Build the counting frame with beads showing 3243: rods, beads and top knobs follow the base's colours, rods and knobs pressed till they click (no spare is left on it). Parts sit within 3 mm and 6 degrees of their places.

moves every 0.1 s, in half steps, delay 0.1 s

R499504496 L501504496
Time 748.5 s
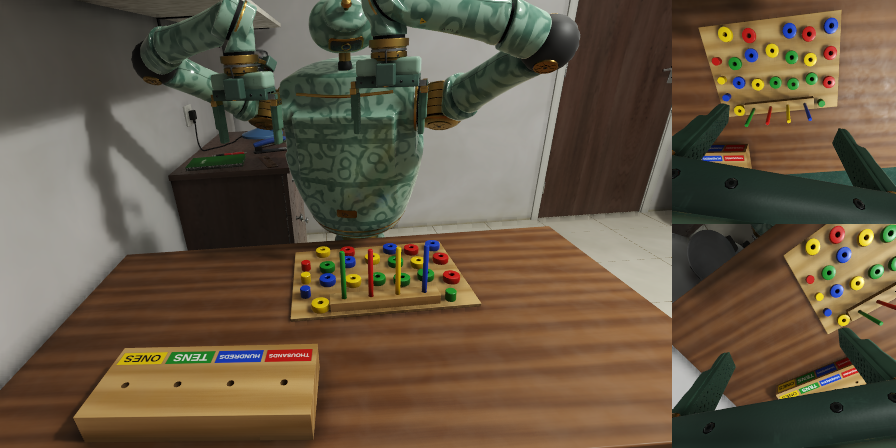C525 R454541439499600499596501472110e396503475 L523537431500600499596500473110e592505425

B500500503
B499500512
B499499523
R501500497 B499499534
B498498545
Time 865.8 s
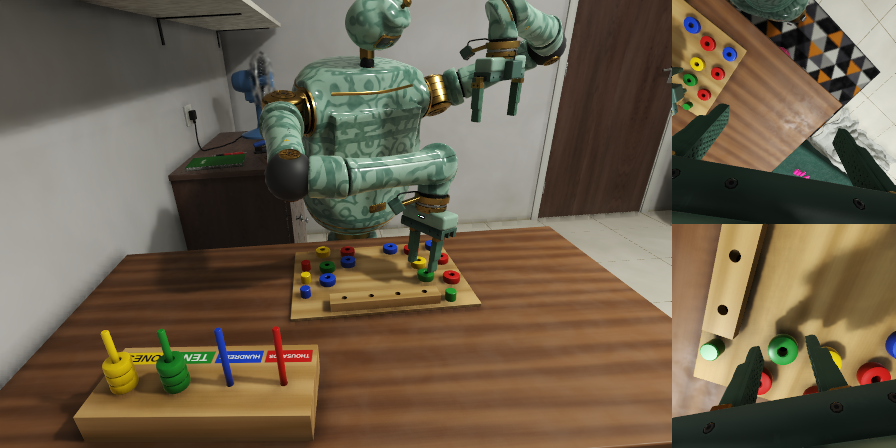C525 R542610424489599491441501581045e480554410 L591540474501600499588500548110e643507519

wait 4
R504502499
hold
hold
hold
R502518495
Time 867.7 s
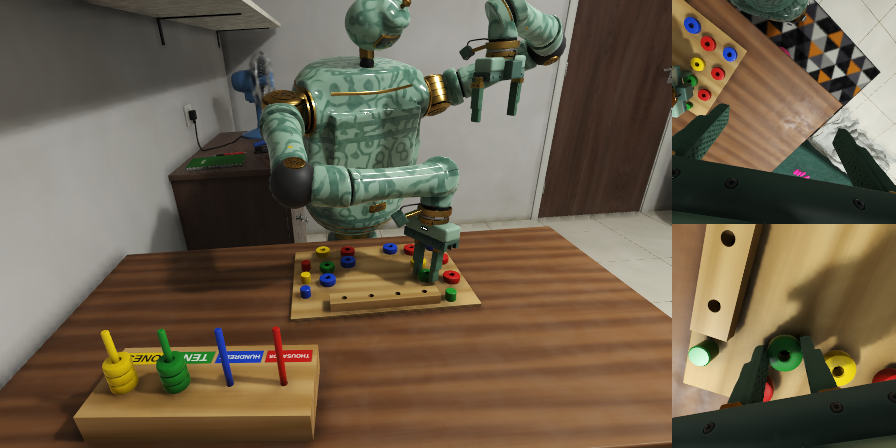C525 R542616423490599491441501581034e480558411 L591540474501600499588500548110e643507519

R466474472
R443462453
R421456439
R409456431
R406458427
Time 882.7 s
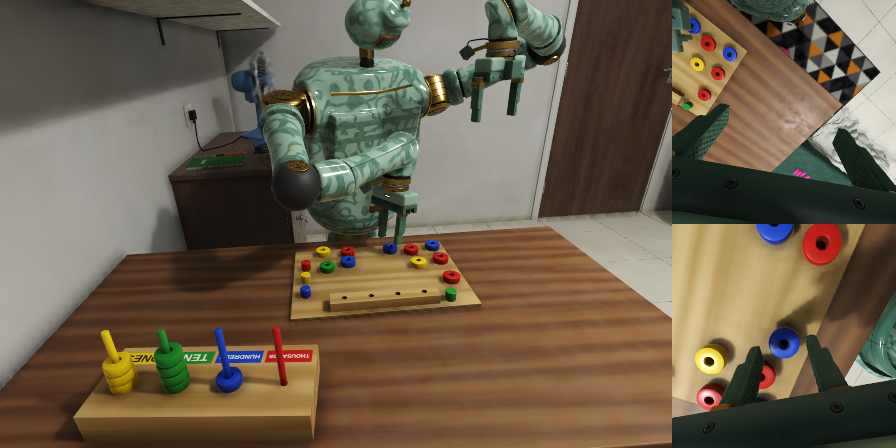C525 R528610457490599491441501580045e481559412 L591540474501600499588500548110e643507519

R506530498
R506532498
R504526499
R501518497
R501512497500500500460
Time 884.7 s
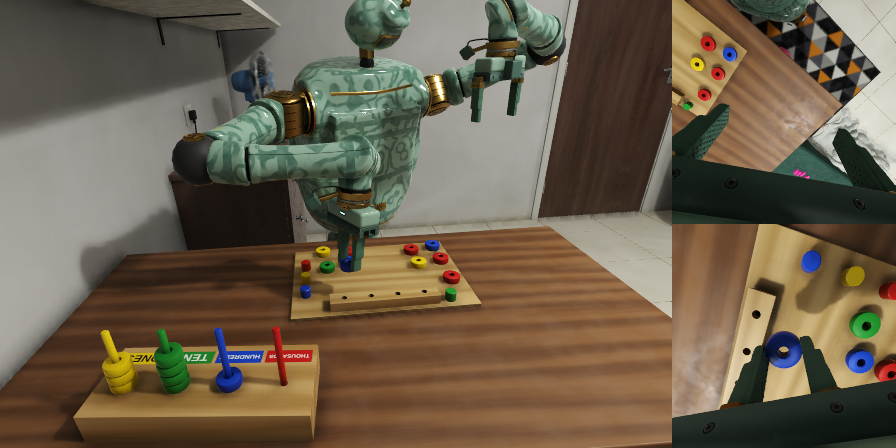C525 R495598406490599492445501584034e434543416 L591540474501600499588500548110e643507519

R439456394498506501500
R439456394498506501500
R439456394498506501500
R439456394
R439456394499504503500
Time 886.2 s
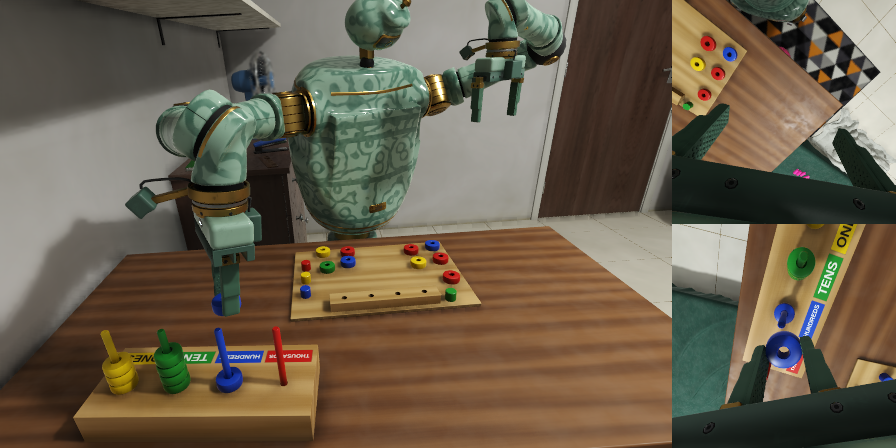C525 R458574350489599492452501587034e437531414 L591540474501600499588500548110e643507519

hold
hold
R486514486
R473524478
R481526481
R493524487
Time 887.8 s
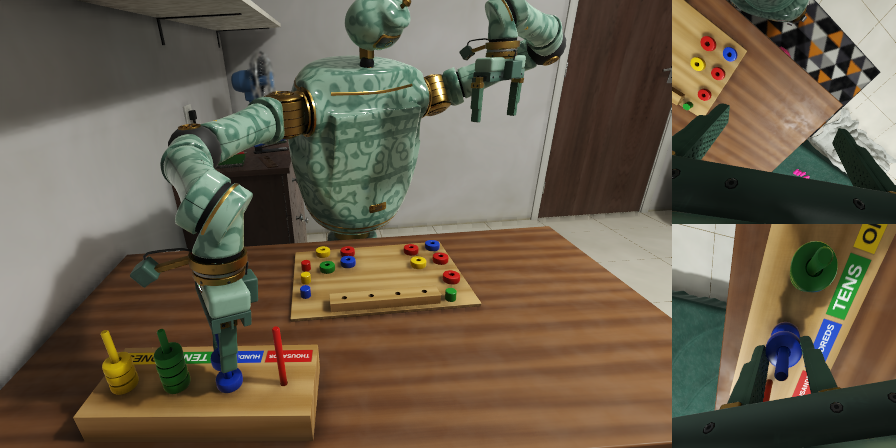C525 R454600347488599492451501587034e436541414 L591540474501600499588500548110e643507519

R500528494
hold
hold
R502504493
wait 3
R501504491
hold
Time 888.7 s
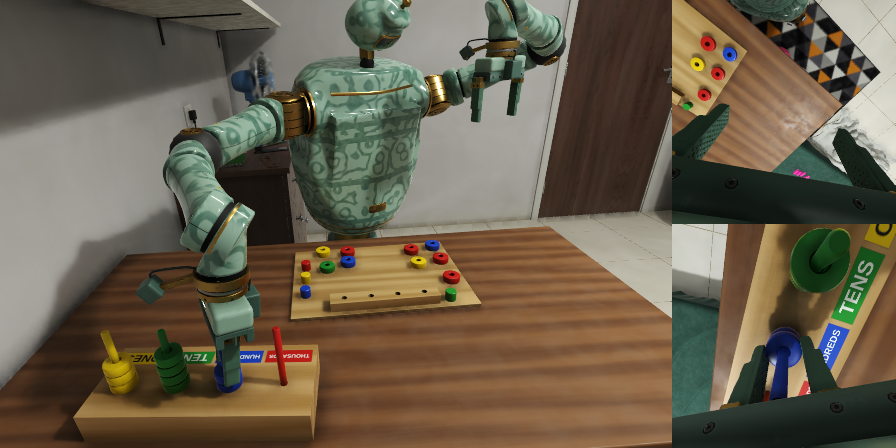C525 R454602347488599492451501587034e437542414 L591540474501600499588500548110e643507519

hold
R500504494500500500511
hold
hold
hold
R502500493
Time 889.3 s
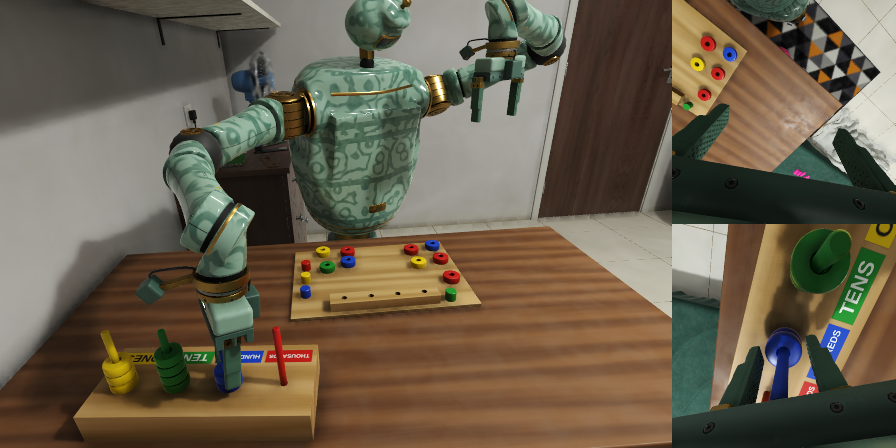C525 R454602347488599492451501587045e437542414 L591540474501600499588500548110e643507519

R506480500
R519462510
R545464537
R572476564
R587490577
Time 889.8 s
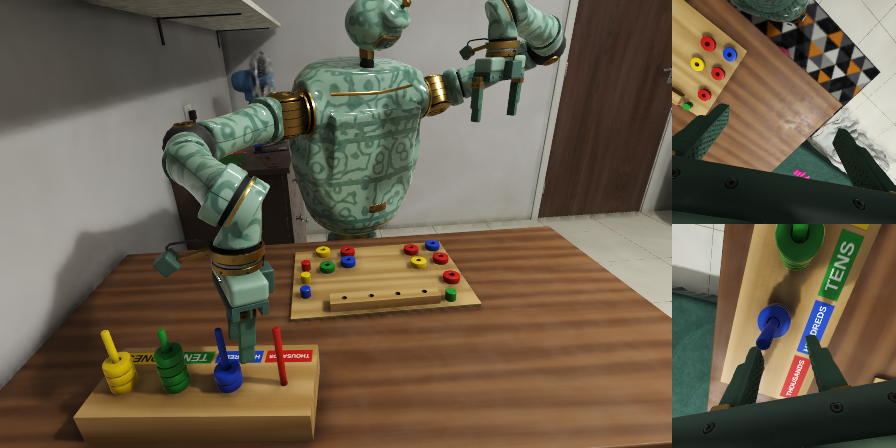C525 R466594358489599491451502587045e432539416 L591540474501600499588500548110e643507519

R593500581
R595508583
R597512582
R599514581504500501500
R601518581
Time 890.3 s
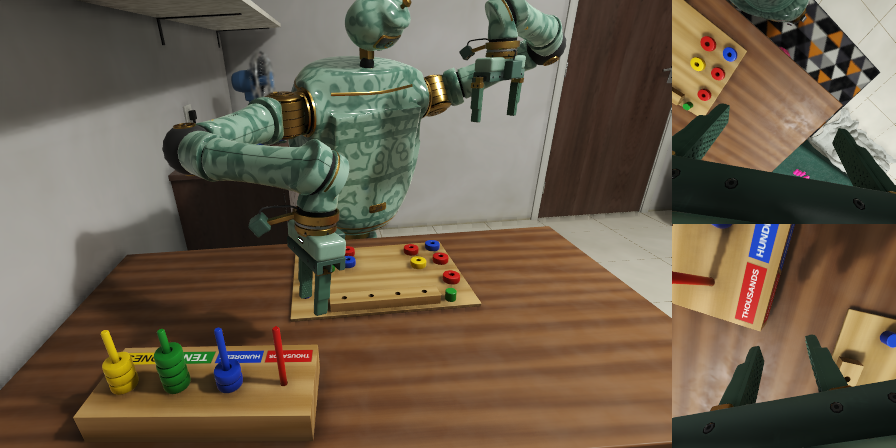C525 R492595381488599492451501587045e436541414 L591540474501600499588500548110e643507519

R602520578
R602522578
R602524576
R603524574e565506485
R604526571
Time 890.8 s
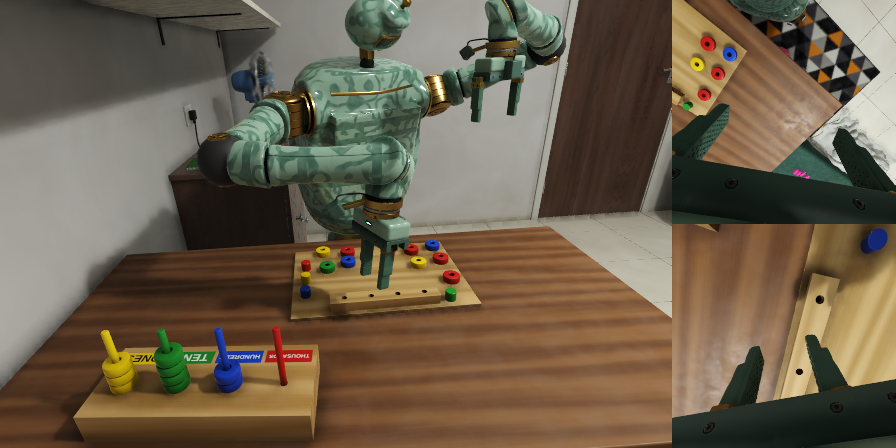C525 R517600400488599492451501587045e455545409 L591540474501600499588500548110e643507519

R605526569
R606528564
R609528561
R604530554
R596528544
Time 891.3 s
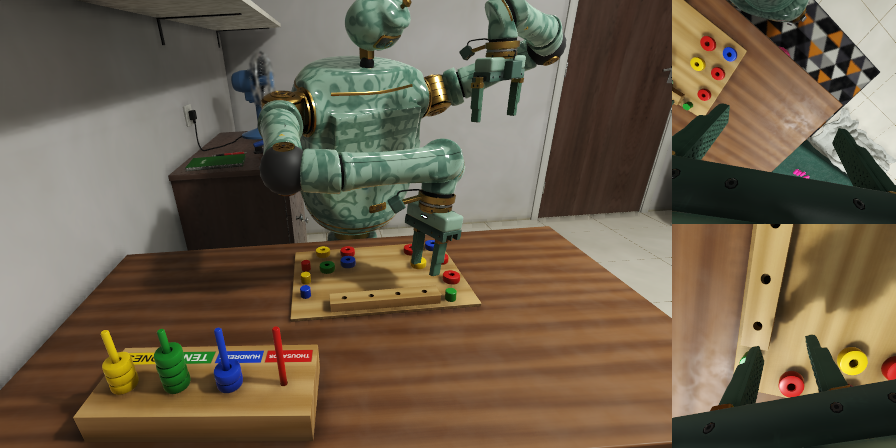C525 R545607417488599492451501587045e483551410 L591540474501600499588500548110e643507519

R575522531
R551516518
R525510506
R510506499
hold
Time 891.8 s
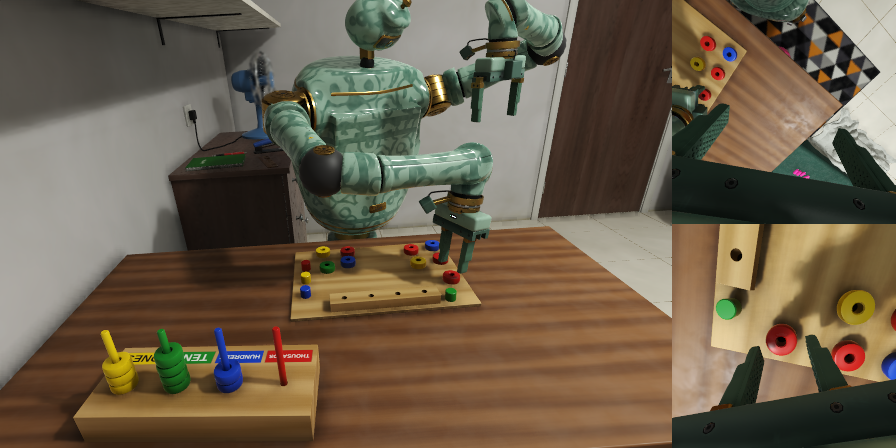C525 R557610422489599492451501587045e494554414 L591540474501600499588500548110e643507519

hold
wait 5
R504514494
R503524490
R502530493
R502530495
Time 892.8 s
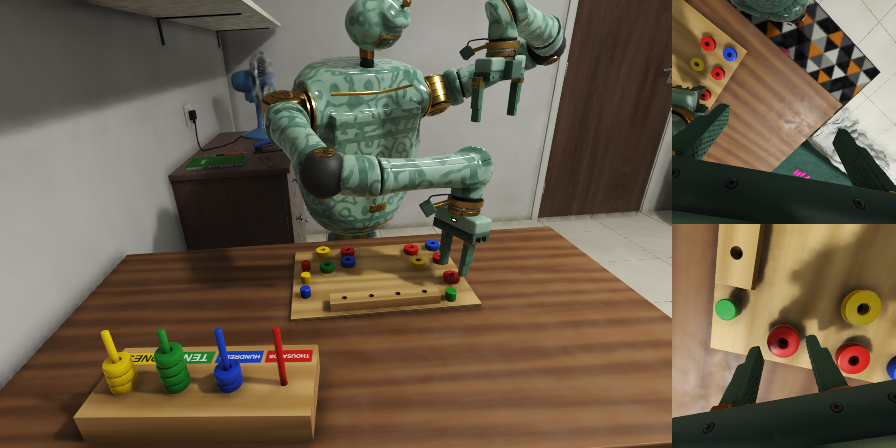C525 R557613421489599492451501587045e494556414 L591540474501600499588500548110e643507519

R503524497
R504516499500502500460
R504508499500502500460
R503504497502500499460
hold
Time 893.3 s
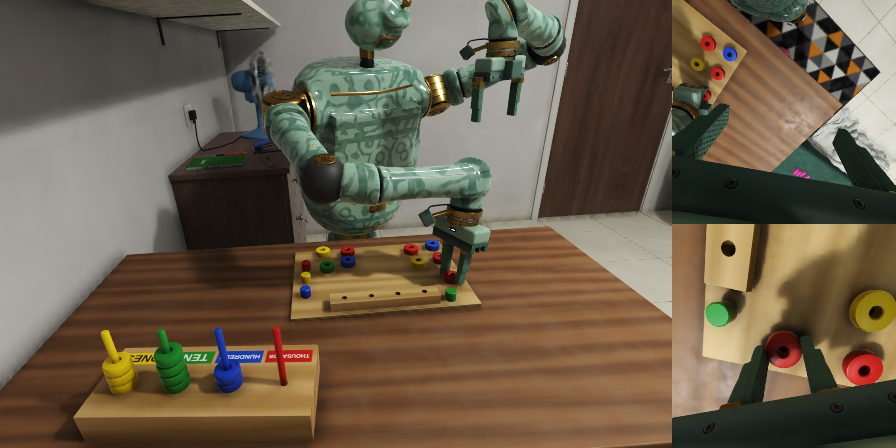C525 R556617421489599493452501588034e494558415 L591540474501600499588500548110e643507519

R502500495
R491486486
R475470473
R455456450
R438448433
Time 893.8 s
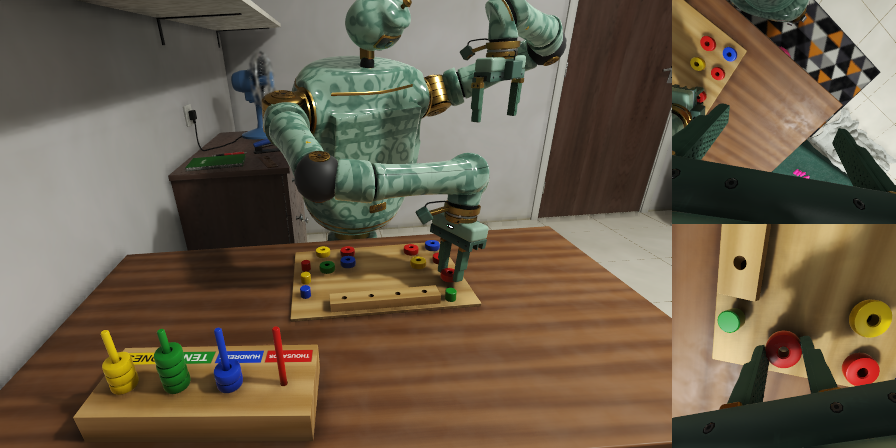C525 R552612417489599493452501587034e487553411 L591540474501600499588500548110e643507519

R427446426501500502500
R424446423
R421450422
R420452420
R419454416
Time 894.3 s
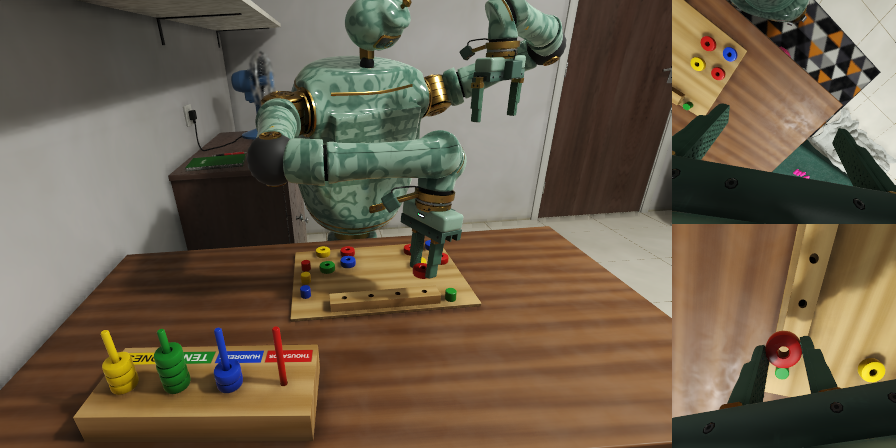C525 R529595395489599493452501588034e466542408 L591540474501600499588500548110e643507519

R419456416498500501500
R419458416
R419458416
R419462416
R418466415
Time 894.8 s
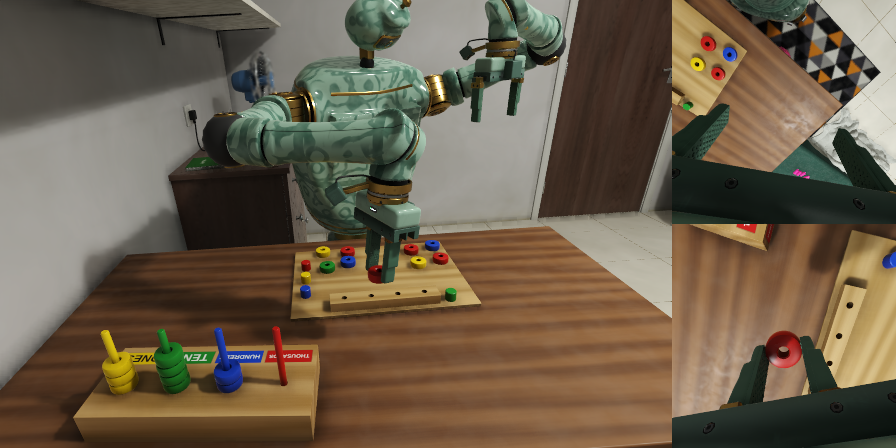C525 R507584376489599493452501588034e451533409 L591540474501600499588500548110e643507519

R416468413
R416470413
R422478418
R430486423
R449494440498500501500
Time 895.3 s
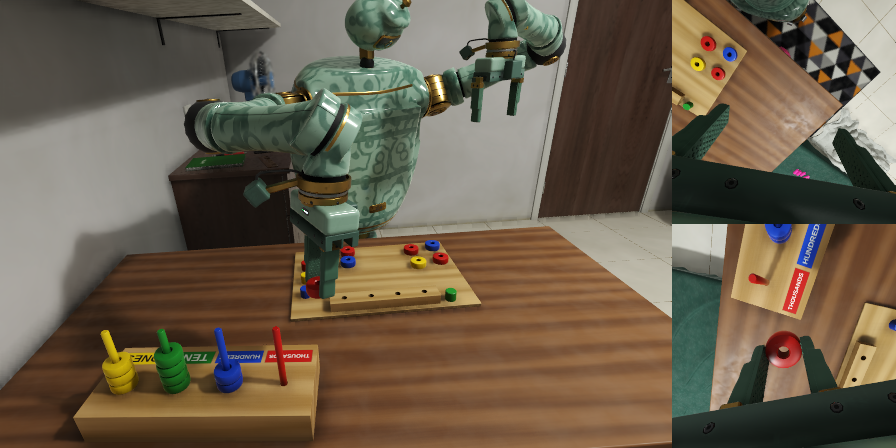C525 R484575355489599493452501588034e448529410 L591540474501600499588500548110e643507519

R470500458
R487502475
R497502486
R501502491
hold
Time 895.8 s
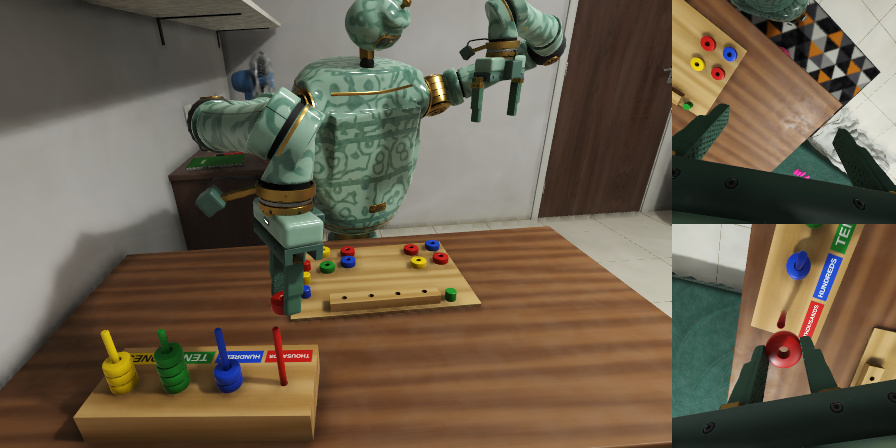C525 R477575349489599492452501588034e449529410 L591540474501600499588500548110e643507519

hold
R488512483
R476522475
R482528479
R496526489
R502522493
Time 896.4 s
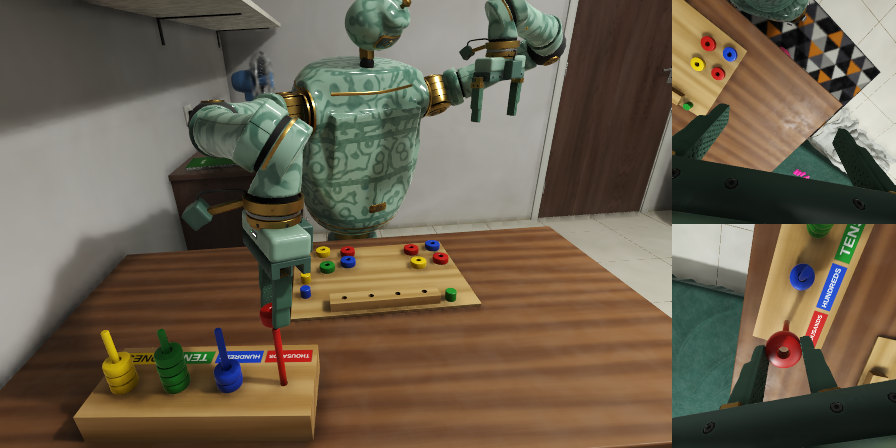C525 R474579346489599493452501588034e449531410 L591540474501600499588500548110e643507519

R504520492
R504524492
R502528493
R501536491
R501544491
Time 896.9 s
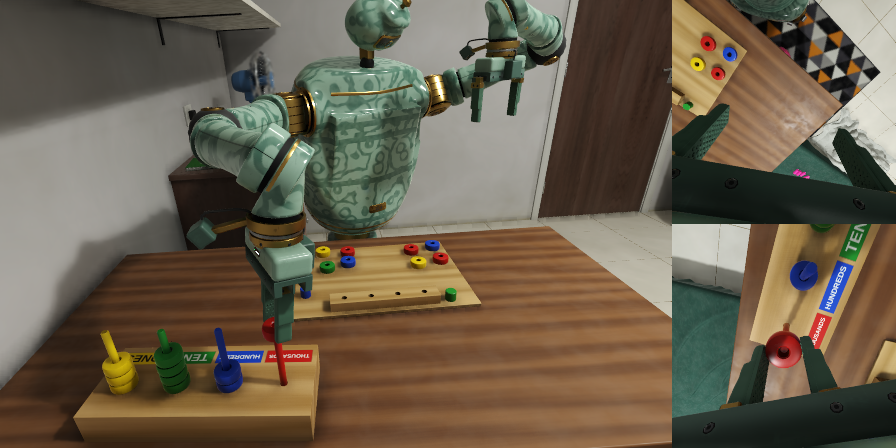C525 R474586346488599492452501588034e449535410 L591540474501600499588500548110e643507519

R502562493
R502574493
R502570493
R503554490
R503532490
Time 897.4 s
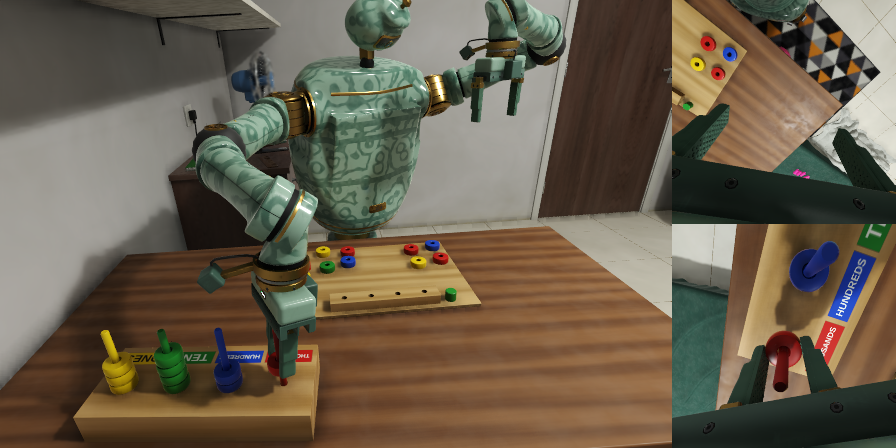C525 R474601347488599492452501588034e449543410 L591540474501600499588500548110e643507519

hold
hold
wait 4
R499502492
hold
R501504491
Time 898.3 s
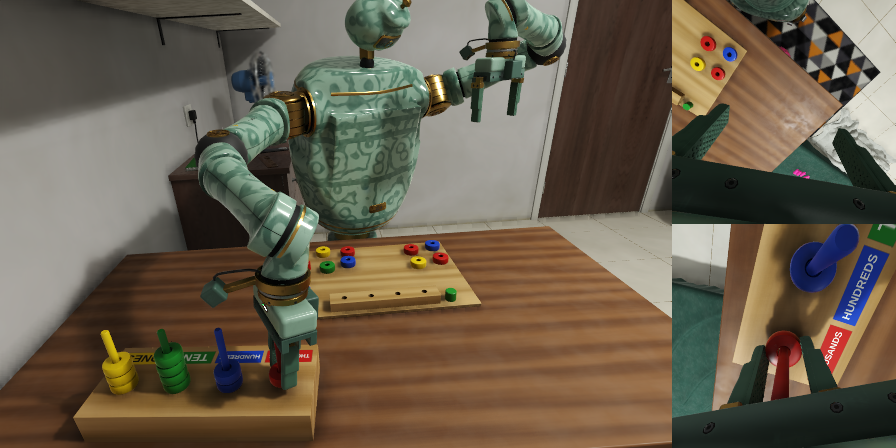C525 R474603346488599492452501587034e449543410 L591540474501600499588500548110e643507519

hold
R501504491500500500511
hold
hold
hold
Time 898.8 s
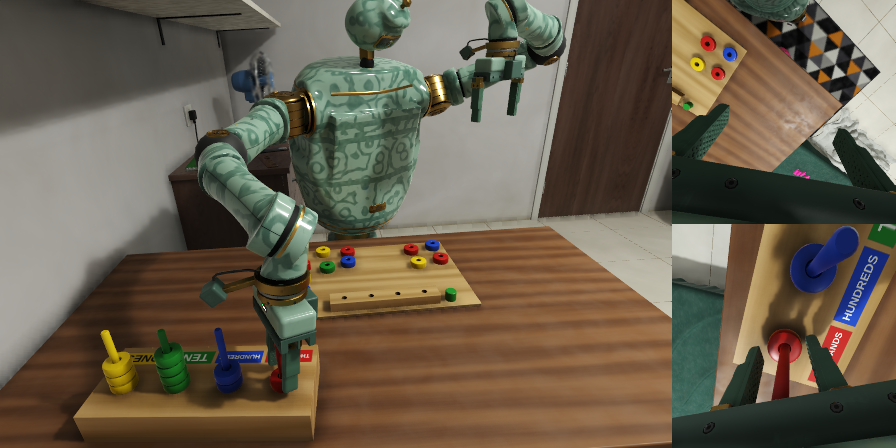C525 R474603346489599492452501587045e449543410 L591540474501600499588500548110e643507519

R505502496
R517496511
R530488530
R549486553
R566490572502498499500
R576496583
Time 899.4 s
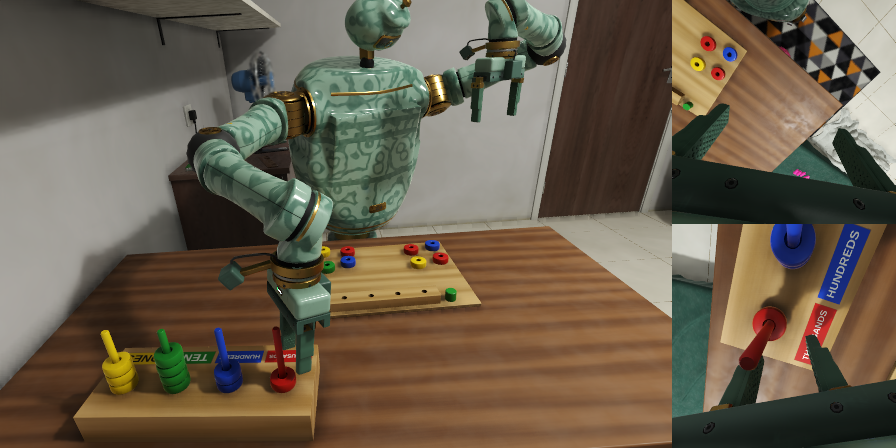C525 R482600356489599492451502587045e444542411 L591540474501600499588500548110e643507519

R579500589503498501500
R579502591503496501500
R582504592502494499500
R581506590502494499500
R579508591
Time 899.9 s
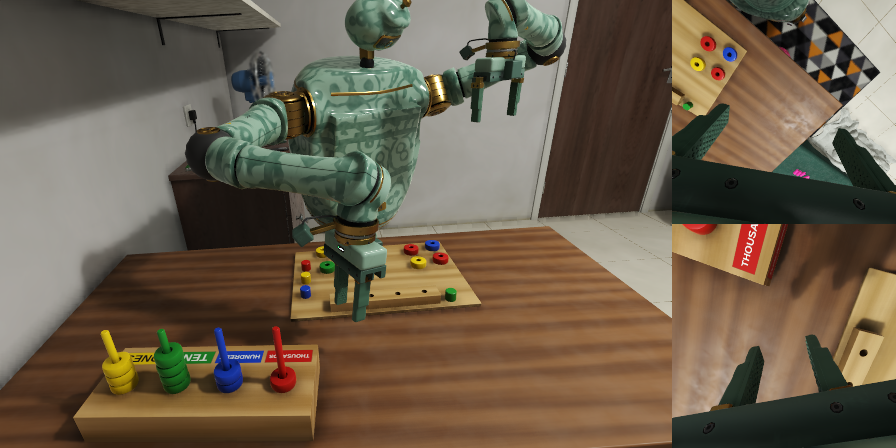C525 R503600381489599491448502585045e447543410 L591540474501600499588500548110e643507519

R581510590502496499500
R582512592502494499500
R581514590503494501500
R581514590503494501500
R579516591502496499500
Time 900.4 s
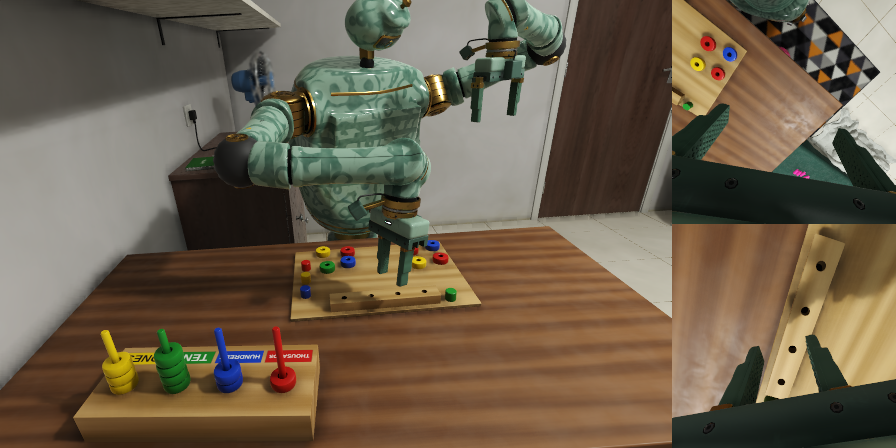C525 R525602405489599491444501583045e464547408 L591540474501600499588500548110e643507519

R579518591502496499500
R579520589502496499500
R581522590502496499500
R574522582
R564524573
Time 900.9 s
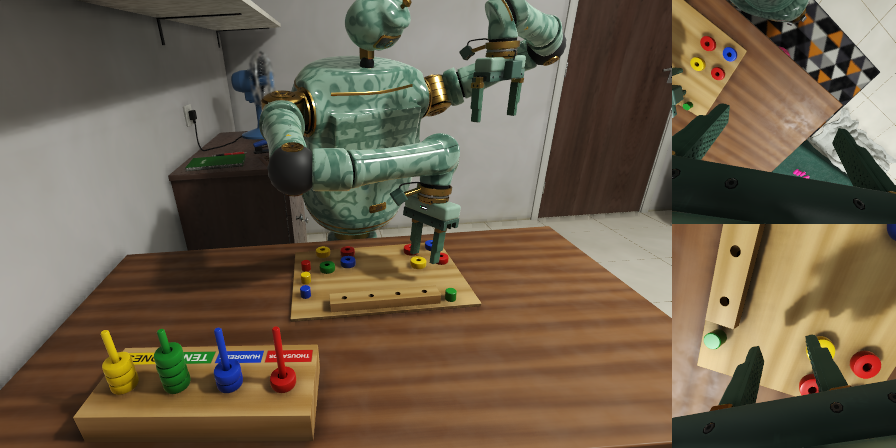C525 R546607430489599491441501581045e488553412 L591540474501600499588500548110e643507519

R549520553
R533514533
R517510517
R506506504500498500500
hold
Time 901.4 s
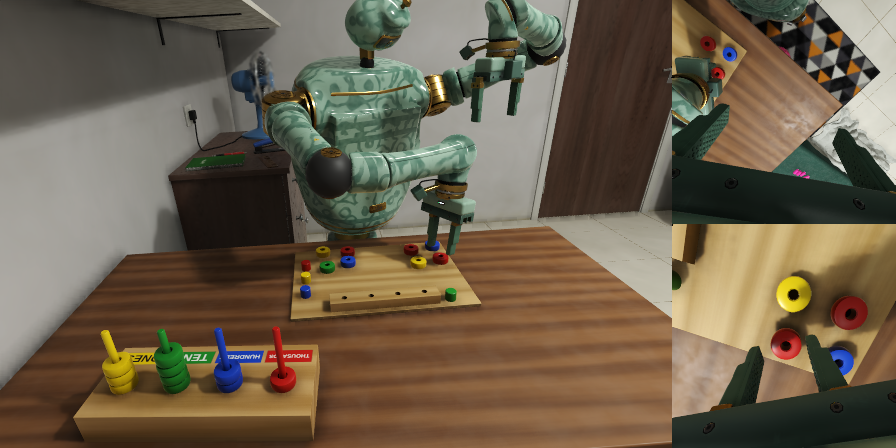C525 R555610441489599491441501581045e497555415 L591540474501600499588500548110e643507519

R503502497
hold
hold
R504504499
hold
R504502499
R504502499
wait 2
R504518501
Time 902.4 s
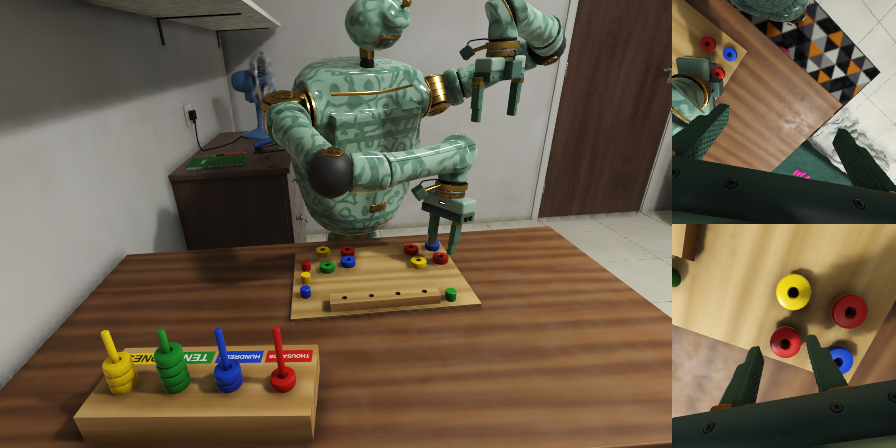C525 R556610441489599491441501580045e497555415 L591540474501600499588500548110e643507519

R506532500
R506532500
R504526499
R502518499
R502512499500500500460
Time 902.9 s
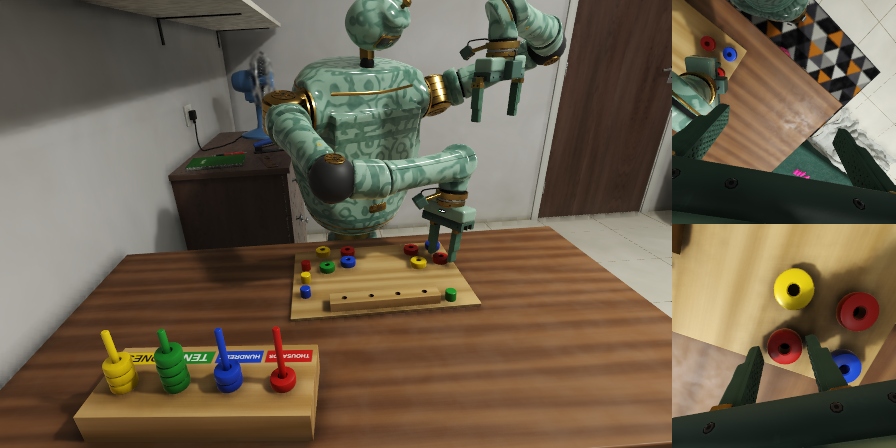C525 R556616441489599491440501580045e498559417 L591540474501600499588500548110e643507519

R504508499500500500460
R503504497502500499460
R503504497502500499490
R501500497500500500490
R494482489500500500490
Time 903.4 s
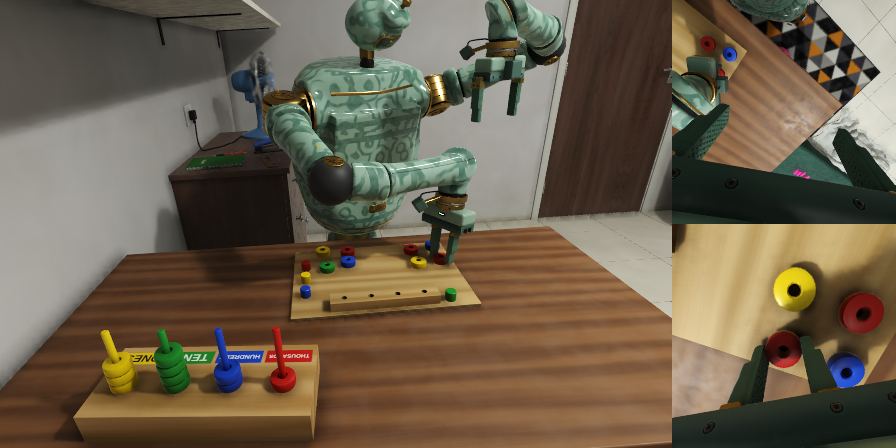C525 R556617441490599491440501580034e497559417 L591540474501600499588500548110e643507519

R482462474
R464448451
R448442432
R437444419
R432448412
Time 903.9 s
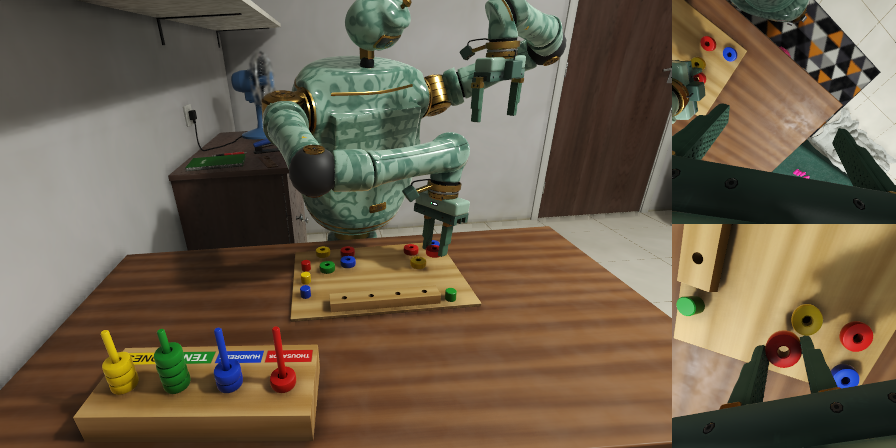C525 R546604430490599491441501580034e483549410 L591540474501600499588500548110e643507519

R429454409
R429456409498500501500
R428458407
R428462405
R428466405
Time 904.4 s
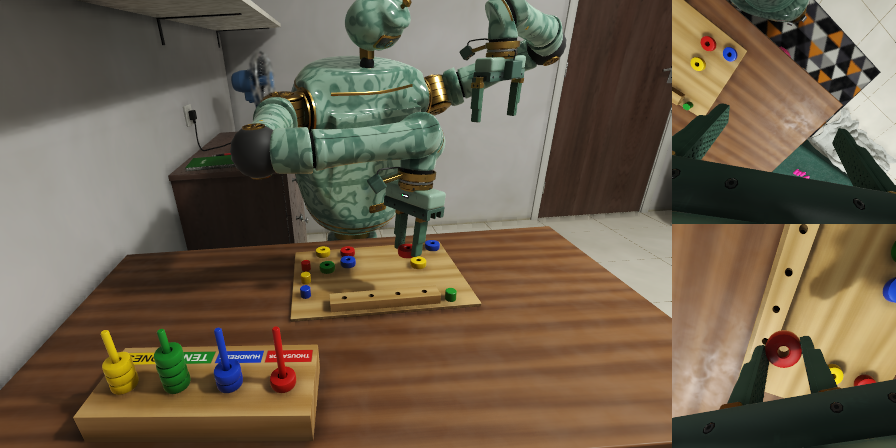C525 R526591406490599491441501580034e460538408 L591540474501600499588500548110e643507519

R428466405
R427466403
R427470403
R427472403
R426474401
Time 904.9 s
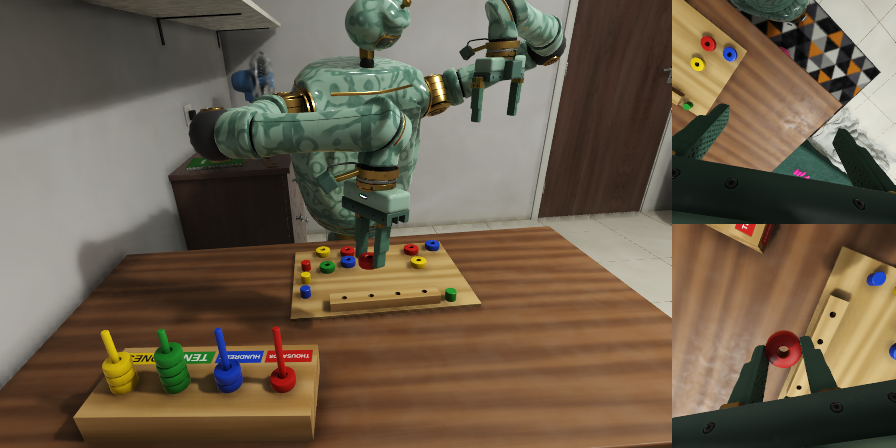C525 R505581381490599492441501581034e446532411 L591540474501600499588500548110e643507519

R424478400
R424482400
R430486404
R439492413498500501500
R457496435
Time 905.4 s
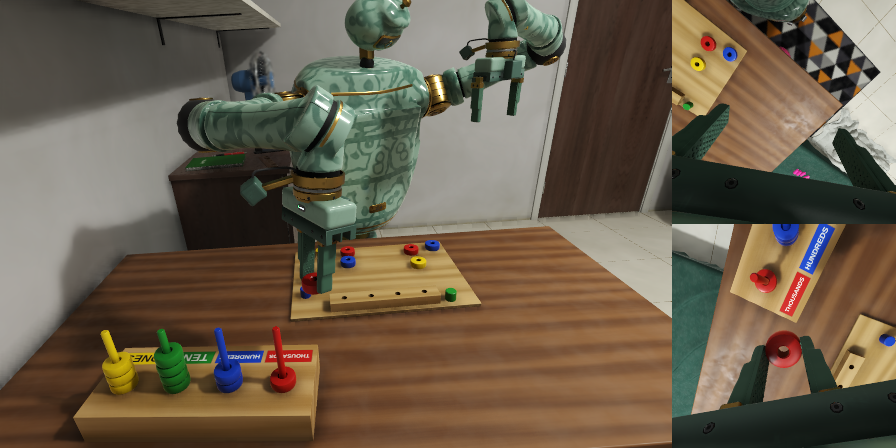C525 R482575355490599492441501581034e446529411 L591540474501600499588500548110e643507519

R474500456
R488502472
hold
R501502491
hold
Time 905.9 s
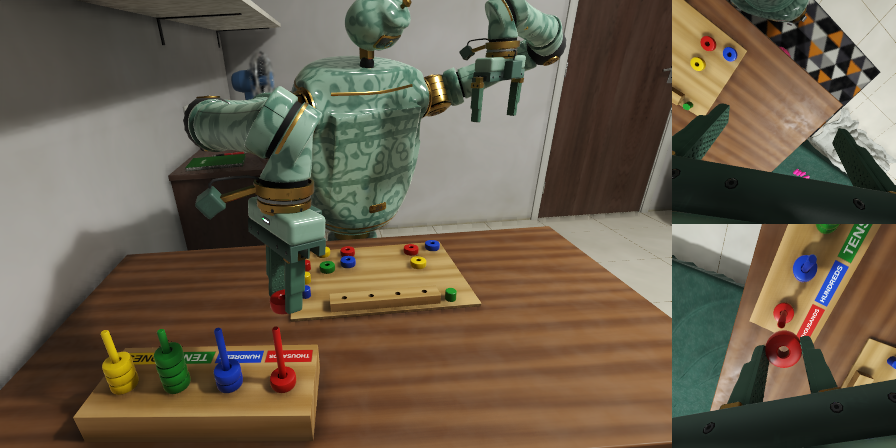C525 R477575349489599491441501581034e448529411 L591540474501600499588500548110e643507519

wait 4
R501504491
hold
hold
hold
R489512483
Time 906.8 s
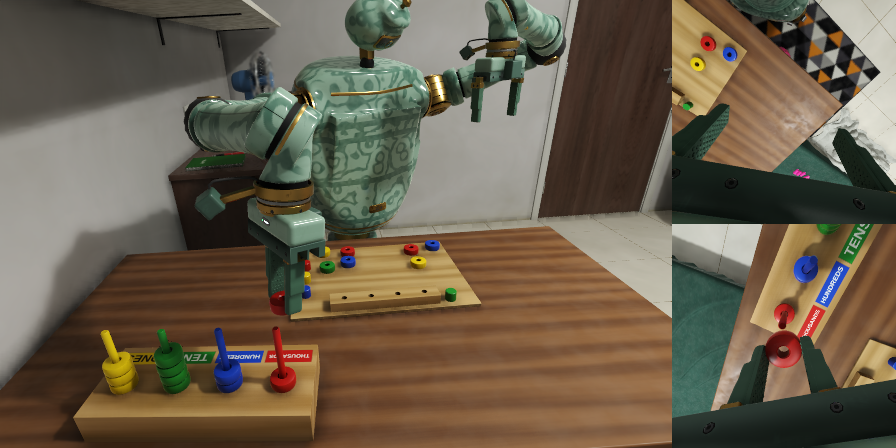C525 R477575349489599491441501581034e448529410 L591540474501600499588500548110e643507519

R478522474
R484526480
R498524488
R502522493
R502522493
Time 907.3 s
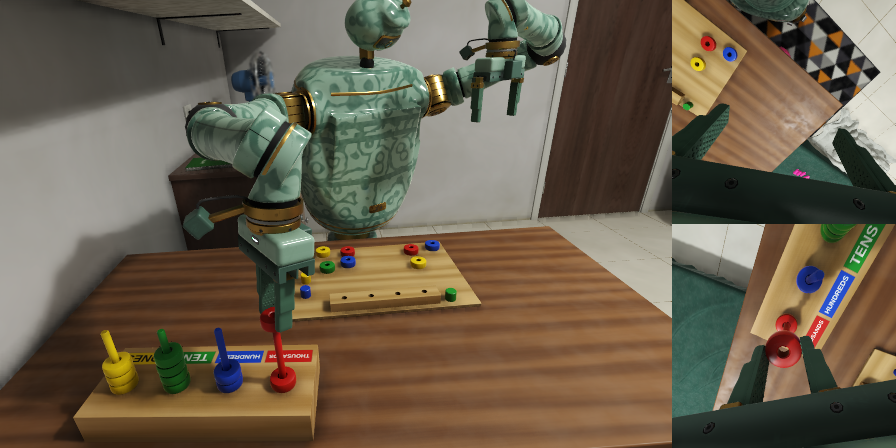C525 R474581347489599491441501581034e448531410 L591540474501600499588500548110e643507519

R501524491
R502528493
R502536493
R502544493
R502558493
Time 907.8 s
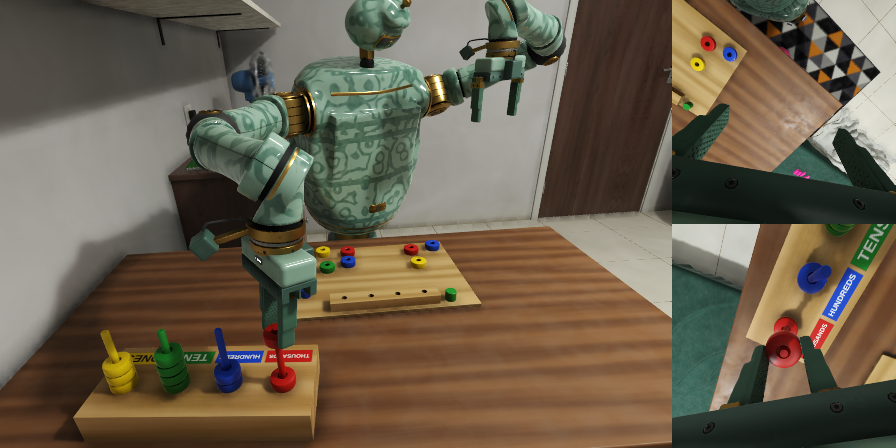C525 R474590347489599491441501581034e447536410 L591540474501600499588500548110e643507519

R501568491
R503564490
R504550492
R502528493
hold
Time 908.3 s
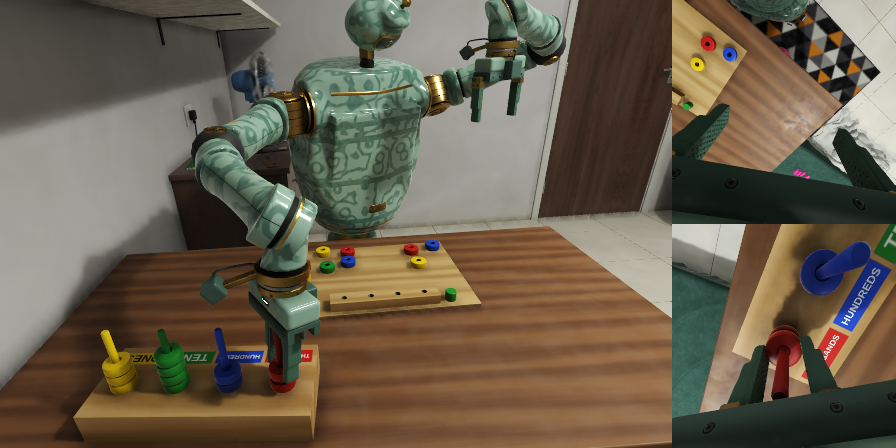C525 R474602346489599491441501580034e448542410 L591540474501600499588500548110e643507519

hold
R502504493500500500511
hold
R504502494
R518496508
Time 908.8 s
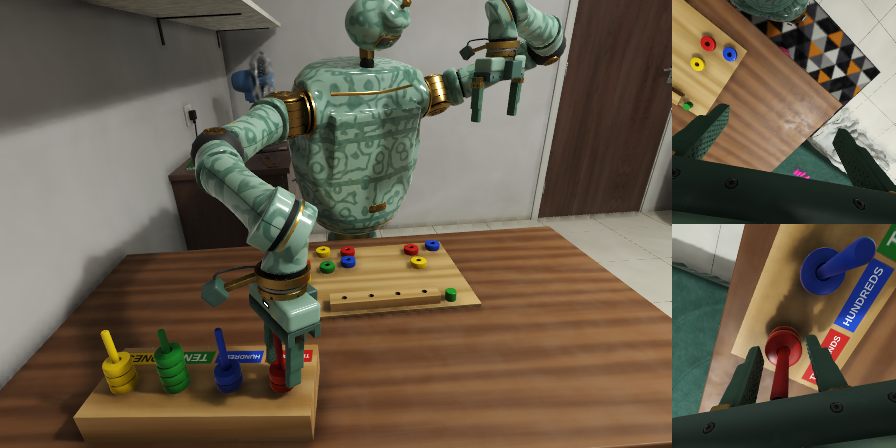C525 R474602347489599491441501580045e448542410 L591540474501600499588500548110e643507519

R537490527
R559492551
R576500569502498499500
R584506580
R586508586502498499500
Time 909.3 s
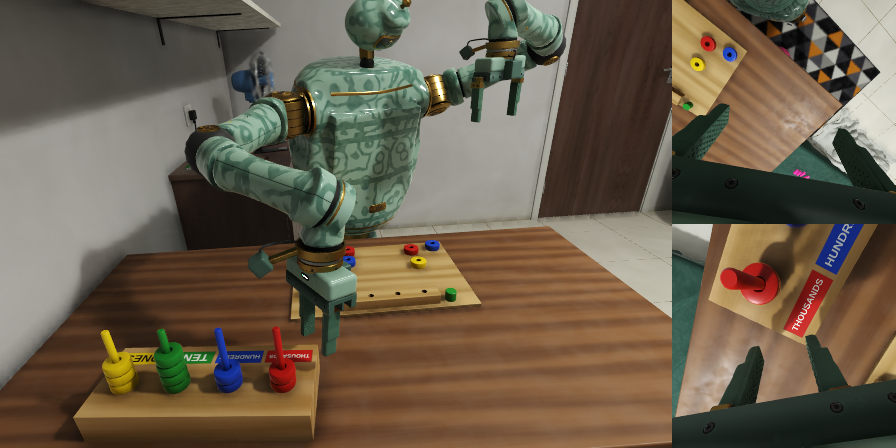C525 R491600362490599490440502580045e445541411 L591540474501600499588500548110e643507519

R586510590502496499500
R584510591503494501500
R582512592503494501500e509494497
R579514595502496499500e518496496
R576516598502496499500
